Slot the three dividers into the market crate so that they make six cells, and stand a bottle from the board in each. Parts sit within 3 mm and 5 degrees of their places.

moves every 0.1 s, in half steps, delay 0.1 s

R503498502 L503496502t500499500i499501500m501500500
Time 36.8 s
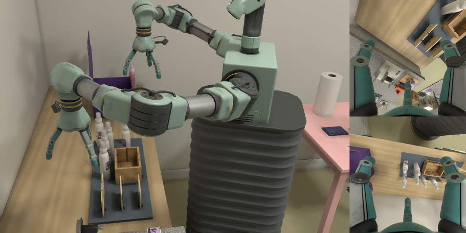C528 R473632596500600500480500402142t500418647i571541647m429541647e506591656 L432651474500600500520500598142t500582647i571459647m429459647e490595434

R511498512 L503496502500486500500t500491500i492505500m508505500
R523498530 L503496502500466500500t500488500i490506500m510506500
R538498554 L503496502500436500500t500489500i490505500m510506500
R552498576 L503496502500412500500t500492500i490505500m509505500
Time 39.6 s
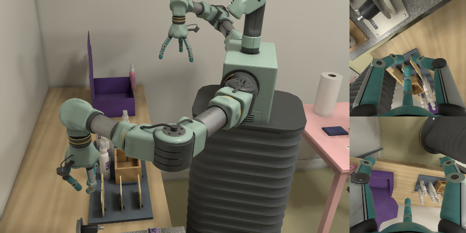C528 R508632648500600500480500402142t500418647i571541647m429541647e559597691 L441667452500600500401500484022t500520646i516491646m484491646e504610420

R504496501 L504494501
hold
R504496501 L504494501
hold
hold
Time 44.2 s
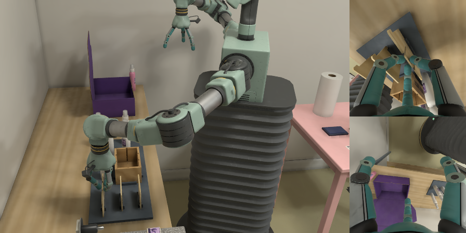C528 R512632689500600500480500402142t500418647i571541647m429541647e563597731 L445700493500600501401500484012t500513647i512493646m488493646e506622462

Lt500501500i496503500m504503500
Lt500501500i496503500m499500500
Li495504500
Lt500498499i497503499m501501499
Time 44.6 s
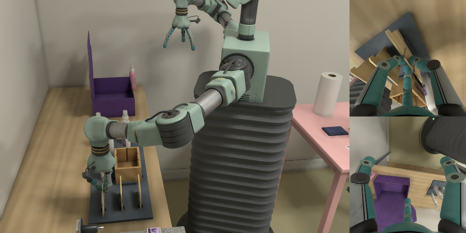C528 R512632688500600500480500402142t500418647i571541647m429541647e563597731 L445701493500600500401500484006t500513647i508495647m491494647e506622462

Lt500486493i485509489m517510490
Lt500474483i472517474m531518475
Lt500467475i465521461m537521462
L503494500t500468476m535520464
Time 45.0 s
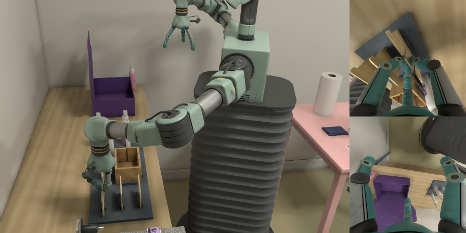C528 R512632688500600500480500402142t500418647i571541647m429541647e563597731 L444701493500600500401500484000t500510646i504496645m494496645e506622462

L503474500t500469478i466521463m534520465
L503448502t500470478
L505418511
L509400521
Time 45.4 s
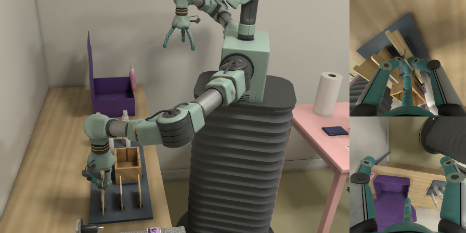C528 R512632688500600500480500402142t500418647i571541647m429541647e563597731 L445698493500600500401500484000t500510645i504496645m495496644e506621462

L518398547
L528408576
L536434601e473476518
L542458615
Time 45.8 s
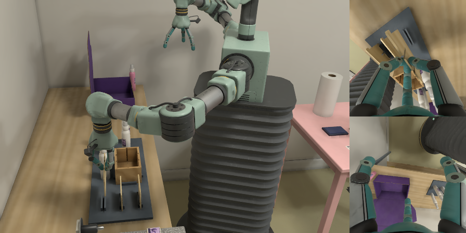C528 R512632688500600500480500402142t500418647i571541647m429541647e563597731 L448679502499600500401499484000t500510645i504496645m495496644e505615462

L545480620
L546494623t500474480
L545504620
L541510612t500501503i499500502m500500503
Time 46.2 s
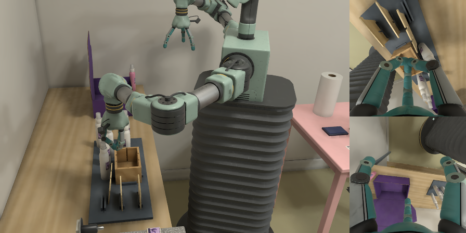C528 R512632689500600500480500402142t500418647i571541647m429541647e563597731 L454676521499600500401499484000t500506644i505498645m495498644e500614466

L534516587
R503498500 L525520562t500500502m501500502
L514514532t500495500i497501499m503501500
Lt500493497i490505494m509505495
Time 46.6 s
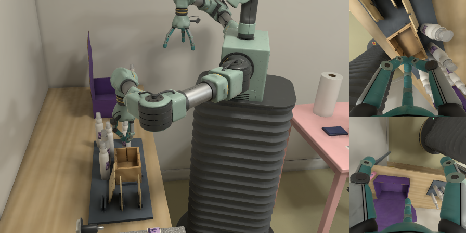C528 R512632689500600500480500402142t500418647i571541647m429541647e563597731 L461679539500600499401499484000t500509647i507497648m493496648e490617475

Lt500495497i492504495m507504496
Lt500496497i493504496
Li493504496
L503498500500514500500t500497498i495503497m505503497
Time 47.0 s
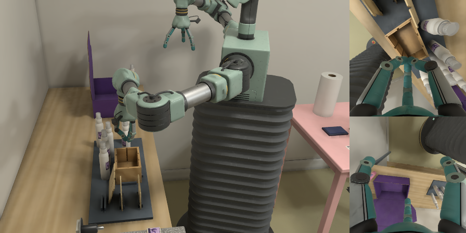C528 R512632689500600500480500402142t500418647i571541647m429541647e563597731 L461680540500600500401499484000t500508647i506497648m494497647e490617475

L503498500500536500500t500503499i502498498m498499498
L503498500500568500500t500510500i509494499m490494499
L503498500500594500500t500511500i510493499m489493500
L503496500500612500500
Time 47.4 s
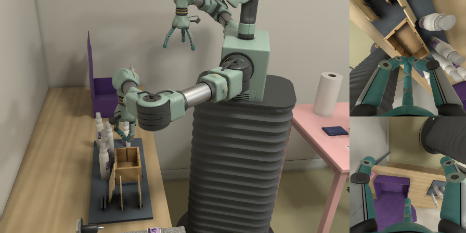C528 R512632689500600500480500402142t500418647i571541647m429541647e563597731 L461680540500600500400500504004t500511646i508496646m492496646e490617475

L501498498500620500500
L501496498500622500500m498499500
L501498498500620500500
L503498500500620500500
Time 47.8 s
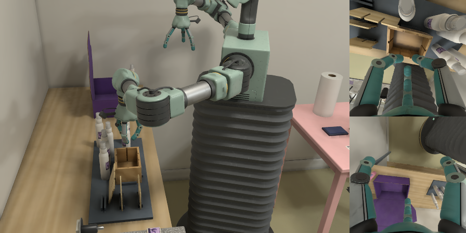C528 R512632689500600500480500402142t500418647i571541647m429541647e563597731 L461680540500600500434500575023t500520647i517490647m483490647e490612476

L503498500500620500500
L503498500499622502500
L502496501500620500500
L503498500500614500500
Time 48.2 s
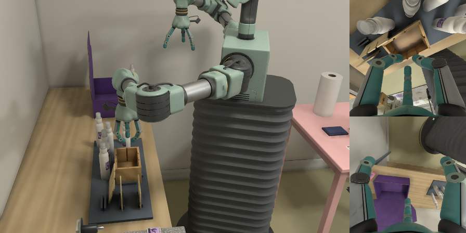C528 R512632689500600500480500402142t500418647i571541647m429541647e563597731 L461680540500600500503500600024t500520647i517490647m483490647e490609476

L501498498500602500500
L500498490499578502500e499478504
L494496477496552502500e505482496
L489496456494536505500
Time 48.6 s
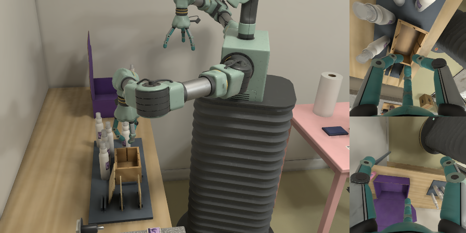C528 R512632689500600500480500402142t500418647i571541647m429541647e563597731 L461680539499600499558501581024t500520647i517490647m483490647e490606476

L485496438491534509500
L481498426490540510500
L481498423490542510500
L479500422489544512500
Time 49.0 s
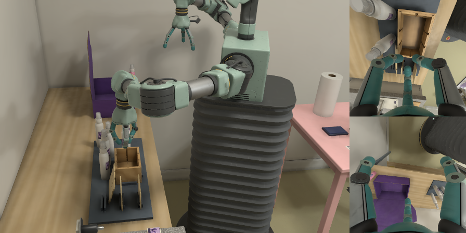C528 R512632689500600500480500402142t500418647i571541647m429541647e563597731 L458680530495600496573507568024t500520647i517490647m483490647e494605472

L480502425491542513500
L483514434491544513500
L488528448492544514500
L494546464492544514500
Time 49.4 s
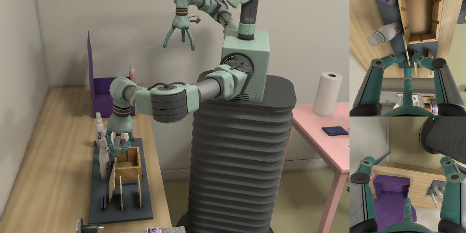C528 R512632689500600500480500402142t500418647i571541647m429541647e563597731 L454681516486599493588516546024t500520647i517490647m483490647e502605465

L499562477495542514500
L501564488496536512500
L502556497498528510500
L503534500500518507500
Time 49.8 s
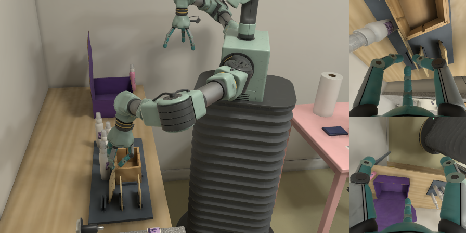C528 R512632689500600500480500402142t500418647i571541647m429541647e563597731 L453691511476597494595524521024t500520647i517490647m483490647e507610461

L503516500
hold
hold
L502500501t500499500i500501500m501500500
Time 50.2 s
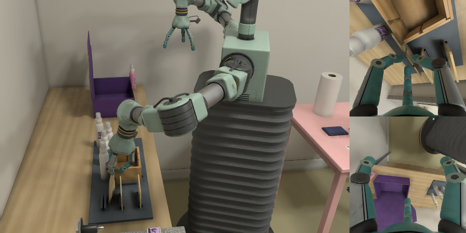C528 R512632689500600500480500402142t500418647i571541647m429541647e563597731 L452696511473596496595527513024t500520647i517490647m483490647e507612461

L497512500499498502500t500495500i496503500m504503500
L492524501500498503500
L490532500t500495500i496502500m505503500
L490528500t500495500i495502500m505503500
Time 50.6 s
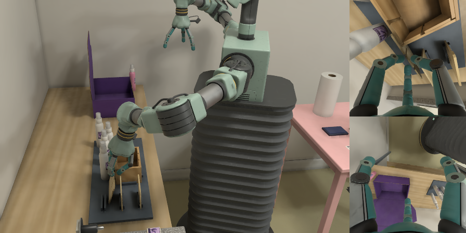C528 R512632689500600500480500402142t500418647i571541647m429541647e563597731 L451699511472596496595528514015t500515647i514492647m486492647e506614462

L496518499t500495500i495502500m505502500
Lt500495500i495503500m505503500
Lt500499500i495503500m505503500
Li500501499m505504499
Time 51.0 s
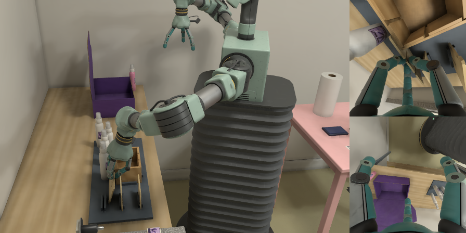C528 R512632689500600500480500402142t500418647i571541647m429541647e563597731 L450702511472596496595528514007t500511647i509494647m490494647e505615462

Lt500498499i498502499m502502499
Lt500484492i484510489m516510489
Lt500472482i471518475m528517474
Lt500465474i464522463m536522462
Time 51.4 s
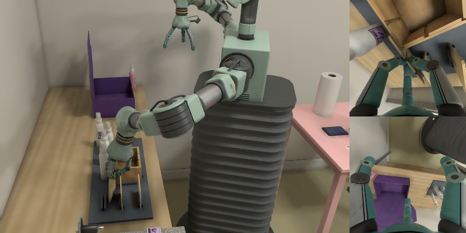C528 R512632689500600500480500402142t500418647i571541647m429541647e563597731 L450702511472596496595528514001t500510647i506495646m494495646e505615462

Lt500467475i466521463
L503492500t500468476
L503474500m535522462
L501450498
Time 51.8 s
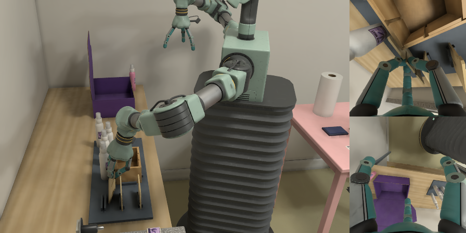C528 R512632689500600500480500402142t500418647i571541647m429541647e563597731 L450702511472596496595528514000t500509646i505495645m495495646e505615462

L500420500502500494500e507466497
L502398504501500488500e502454501
L506390523503500482500
L514398546503498478500
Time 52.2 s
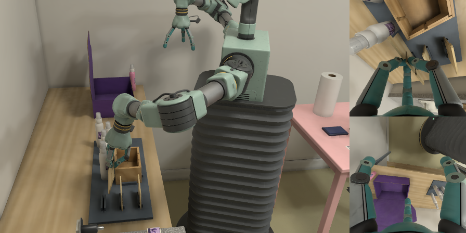C528 R512632688500600500480500402142t500418647i571541647m429541647e563597731 L451685512477597497596523514000t500509646i505495645m495495646e507607461

L521428578502498477500
L528460603502498477500
L533490616502500480500
L531502612503498482500
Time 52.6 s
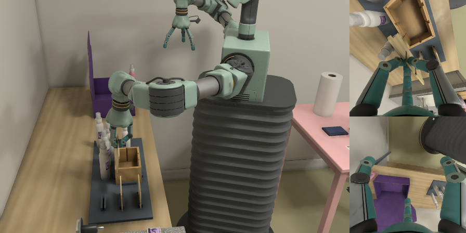C528 R512632689500600500480500402142t500418647i571541647m429541647e563597731 L455676529491600499598509515000t500509646i505495645m495495646e496601471

L525516586503500485500
L519522557502498487500
L510520527
hold
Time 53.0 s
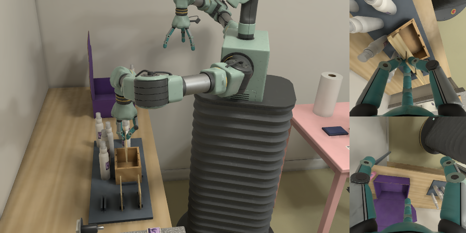C528 R512632689500600500480500402142t500418647i571541647m429541647e563597731 L459680541499600499599501516000t500509646i505495645m495495646e487602479

hold
hold
hold
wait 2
L501498498
